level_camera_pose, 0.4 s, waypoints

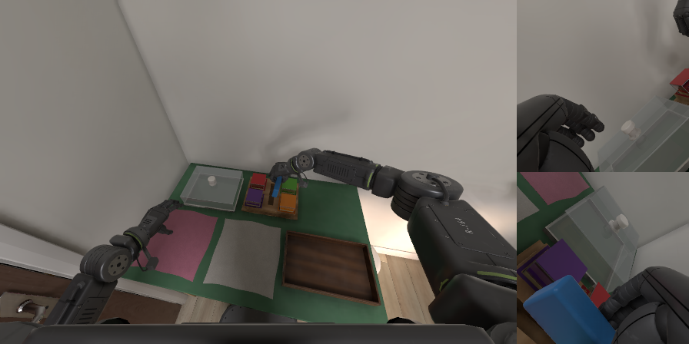R 85 582 458, 5 98 20, -97 0 22, 17, tips 12 23 105, 17 53 105, 3 53 105, -10 52 102, -24 50 92. L -275 530 259, 14 88 46, -26 48 -84, 77, tips 12 6 104, 17 -84 105, 3 -84 105, -11 -84 102, -23 -83 88. Base. Head 0 49. Camera 720, 0 75 66, 100 0 0
R521646365505598520403500522017t500500500i500500500m500500500r500500500l500500500 L431632315514588546474548416077t500500500i500500500m500500500r500500500l500500500 B500500500 E500500

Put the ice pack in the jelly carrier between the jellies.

R521645364505598520403500522002t498518494i500489496m501496499r500498499l501498500 L431632315514588546474548416078i500499500l500499500 B504498518
